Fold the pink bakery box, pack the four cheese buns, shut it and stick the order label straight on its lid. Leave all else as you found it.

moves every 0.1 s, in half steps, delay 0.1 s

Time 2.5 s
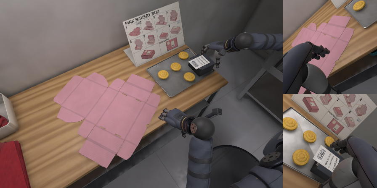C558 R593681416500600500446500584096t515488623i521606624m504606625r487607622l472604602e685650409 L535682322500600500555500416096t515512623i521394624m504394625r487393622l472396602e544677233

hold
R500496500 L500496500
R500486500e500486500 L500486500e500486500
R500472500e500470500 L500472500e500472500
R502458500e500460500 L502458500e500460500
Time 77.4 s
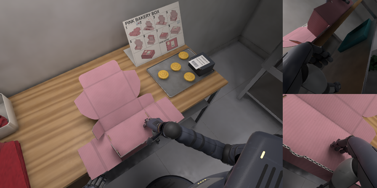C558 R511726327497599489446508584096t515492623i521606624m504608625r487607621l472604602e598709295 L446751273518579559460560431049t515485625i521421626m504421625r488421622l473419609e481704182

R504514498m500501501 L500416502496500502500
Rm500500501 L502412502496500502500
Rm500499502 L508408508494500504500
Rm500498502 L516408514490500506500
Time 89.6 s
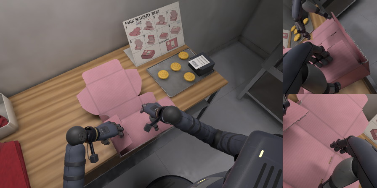C558 R504701341496600499442498581096t515488623i521606624m504606626r487607621l472604602e583700316 L466705313506600504414507449051t515485624i521419626m504421625r487420622l473418609e440688230

R422460558518490511500e466458557 L500502500i500501500
R422460560518490511500e465460547
R422460558518488513500e467456545
R422460558520488513500e471452547 Li500501500
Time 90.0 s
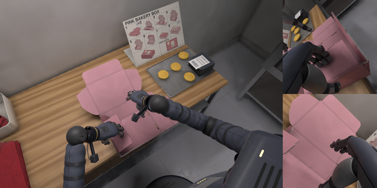C558 R487692354488599511436484575096t515488623i521606624m504606626r487607621l472604602e575691327 L466705313506600504414507449050t515485624i521420625m504421625r487420622l473418609e440688230

R428464556518490511500e473450543
R455478535510494508500e483468526 Li500502500
R484492512504498504500
R498502500
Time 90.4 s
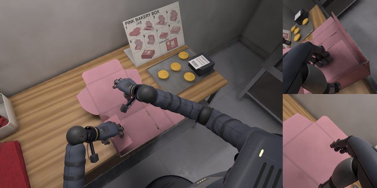C558 R474686364481596519433473569096t515488623i521606624m504606626r487607621l472604602e571683333 L466705313506600504414507449050t515485624i521420625m504421625r487420622l473418609e440688230

hold
Li500502500
hold
hold
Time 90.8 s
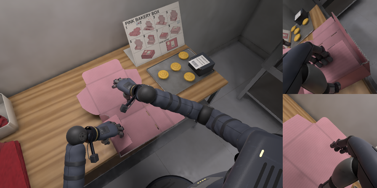C558 R474686364481596520433472569096t515488623i521606624m504606626r487607621l472604602e571684333 L466705313506600504414507449050t515485624i521421625m504421625r487420622l473418609e440688230

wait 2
L500504496i499502501 B501500500
L502504492 B503500500
R498502500 L504504488 B507500500
R498502500 L509504482 B510500500
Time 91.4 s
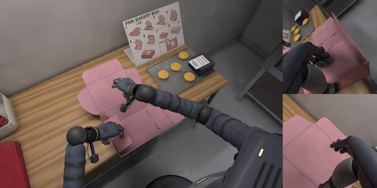C558 R474686364481596520433472569096t515488623i521606624m504606626r487607621l472604602e571684334 L466705313506600504414507449049t515485624i520421626m504421625r487420622l473418609e439688230

L511504480 B512500500
L511504476i501501499 B513500500
L511504476 B513500500
L511504478 B512500500
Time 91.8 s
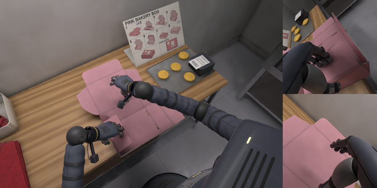C558 R471686369481596520433472569096t515488623i521606624m504606626r487607621l472604602e568684339 L466705313506600504414507449049t515485624i521421625m504421625r487420622l473418609e436689230

L511504480 B511500500
L506504484 B508500500
L502504490 B504500500
hold
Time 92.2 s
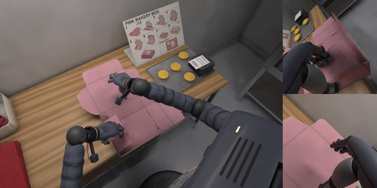C558 R469686372481596520433473569096t515488623i521606624m504606626r487607621l472604602e566684342 L466705314506600504414508449049t515485624i521421625m504421625r487420622l473418609e434689230

hold
hold
hold
R479492541496498496500 L500500500500500500500
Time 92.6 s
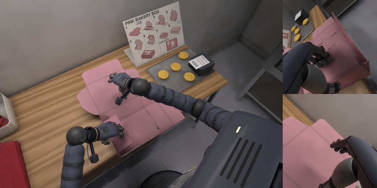C558 R469686372481596520433472569096t515488623i521606624m504606626r487607621l472604602e566684342 L466705313506600504414507449049t515485624i521421625m504421625r487420622l473418609e434689230

R458484583492496494500 Li500500501
R447478601492494492500
R447484599492494492500
R451490593492492494500
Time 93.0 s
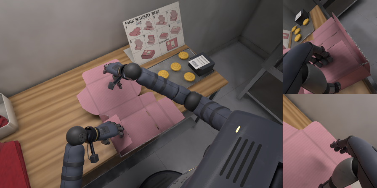C558 R459683391487598513429481568096t515488623i521606624m504606626r487607621l472604602e554671347 L466705313507600504414508449049t515485624i521421626m504421625r487420622l473418609e434689230

R455500589492492494500
R462514577494492494500
R468530561496492494500 Li500499499
R481548537e468458495
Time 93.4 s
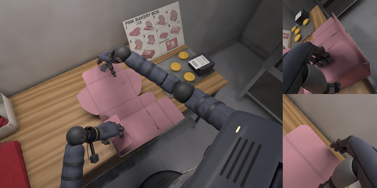C558 R451686407491599507424489564096t515488623i521606624m504606626r487607621l472604602e540654347 L466705313507600504414508449049t515485624i521421626m504421625r487420622l473418609e434689230

R494560516502498500500e492494498
R506544496
R515510478
R521480467504498504500
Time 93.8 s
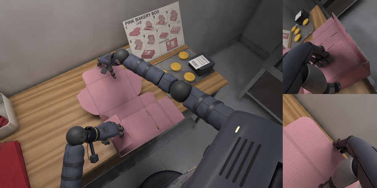C558 R450694408491599507424488564096t515488623i520609623m504606626r487607621l472604602e540655347 L466705313507600504414508449049t515485624i521421625m504421625r487420622l473418609e434689230

R525460459508494510500i501496502 Li499500501
R529448451510492514500
R536444443512490516500i501495502
R540446437512490516500i501494502
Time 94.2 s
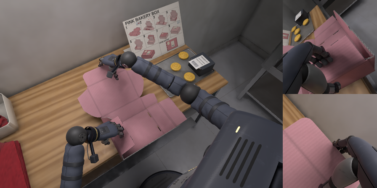C558 R456684399482597514423478560096t515488623i521609623m504606626r487607621l472604602e553665350 L466705313507600504414508449049t515485624i521422626m504421625r487420622l473418609e434689230

R540448433512490516500i501494502 Li500499500
R540450431510490512500 Li500498500
R542454429506490508500
R542462425502490504500i501493503e542510503
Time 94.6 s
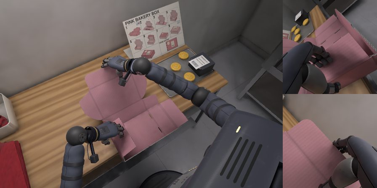C558 R465670383469593521423463551096t515488623i520609623m504606626r487607621l472604602e569674350 L466705313507600504414508449049t515485624i521422625m504421625r487420622l473418609e434689230

R542468423500490500500
R542474423498490498500i502489504 Li500498500
R542480425498490496500i503487505
R538486431498492494500
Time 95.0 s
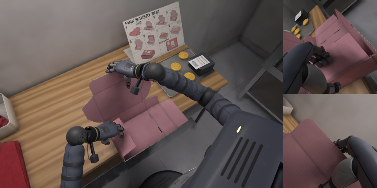C558 R474663367466592519420461546096t515488623i521603625m504606626r487607621l472604602e575675351 L466705313507600504414508449049t515485624i521421625m504421625r487420622l473418609e434689230

R536490439498494496500 Li500498500
R534496443498492496500
R532500445i501498500
R530500447498494498500i500499500
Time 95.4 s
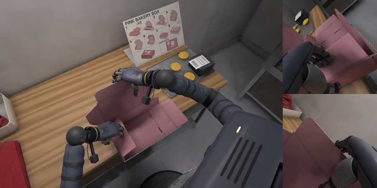C558 R482660354466592518418462543096t515488623i522601626m504606626r487607621l472604602e579676350 L466705313507600504414508449049t515485624i521421625m504421625r487420622l473418609e434689230

R528500447500494498500i500501500
R519498463500494498500i500502499
R508498484i500502499
Ri500502499 Li500496500
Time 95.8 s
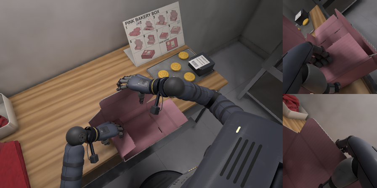C558 R486660346466593516417462540096t515488623i522602625m504606626r487607621l472604602e580677350 L466705313507600504414508449049t515485624i521422625m504421625r487420622l473418609e434689230

R500500502i500503499 L500502502
Li500496501
Ri499500500
Ri499498501
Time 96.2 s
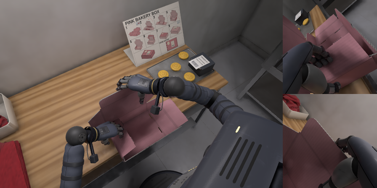C558 R486660347466593516416462540096t515488623i522605624m504606626r487607621l472604602e580677350 L466705313507600504414508449049t515485624i521422625m504421625r487420622l473418609e434689230

R502498502i499496501 Li500496500
Ri500495501
Li499495500
Ri500495502
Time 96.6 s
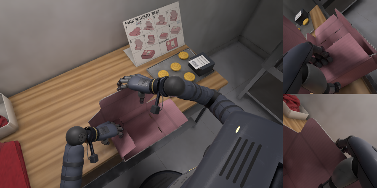C558 R487659347466593516416463540096t515488623i521600625m504606626r487607621l472604602e580677350 L466705313507600504414508449049t515485624i521422625m504421625r487420622l473418609e434689230

Ri500495502
Ri500494502 L502508500t500496500i500502500m500505500r500505500l500504500
Ri500498500 L508524496498498504500t501494500i500503500m500501500
Ri500501499 L514538492496498506500t501483498i500509499m500504500
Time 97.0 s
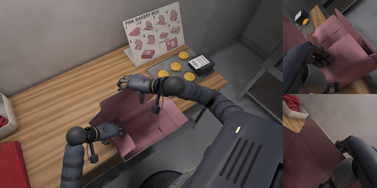C558 R487659347466593516416462540096t515488623i521596627m504606626r487607621l472604602e580677350 L466706313506600504414507449045t515483624i520422625m504423625r487424622l473421609e435690230

Ri500503499 L514546490494500508500t502473494i500515498m501506499
Ri500503499 L510548490494500508500t502476493i500515497m501507498
L506548494494500508500t500510502i501498501m500500501
Ri500502500 L508550498494500508500t500514502i501495501
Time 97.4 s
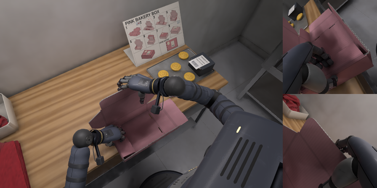C558 R487659346466593516416463540096t515488623i521599626m504606626r487607621l472604602e580677350 L468714311501600501415501448025t515470622i520432624m504429624r488425622l473422609e436691228

Ri500505499 L508550502494500510500t500516503i501492502
Ri500505499 L502548502494500510500t500508501i501495501
Ri500504499 L498550498494500510500t500500499
Ri501504499 L494548496494500508500t500497499i501500500
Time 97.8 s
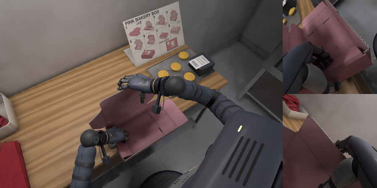C558 R487659347466593516416462540096t515488623i521604625m504606626r487607621l472604602e581677350 L470721312496600498415496448048t515485625i521422626m504422625r488425622l473422609e438693229

Lt500493499i500502499m500499500l500504500
L496516498496500504500t501487499i499506499m501501500
Ri499500500 Lt501487499m500500499l500501500
Ri500499500 Lt500487498i499505499m500502499l500501500
